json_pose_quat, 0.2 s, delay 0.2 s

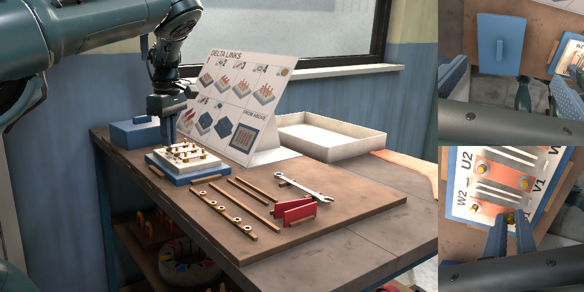R 448 118 78, 0 0 -100, -86 -52 0, 12. L 498 321 266, 0 0 -100, 0 -100 0, 110. Base. Camera 79 -711 355, 50 81 -31, 85 -53 0
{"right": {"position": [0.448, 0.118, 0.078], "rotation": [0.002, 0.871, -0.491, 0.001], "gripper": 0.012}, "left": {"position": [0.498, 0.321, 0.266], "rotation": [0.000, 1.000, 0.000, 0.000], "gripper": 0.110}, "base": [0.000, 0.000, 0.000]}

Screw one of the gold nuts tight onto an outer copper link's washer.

{"right": {"position": [0.449, 0.118, 0.079], "rotation": [-0.002, 0.723, -0.691, 0.005], "gripper": 0.027}}
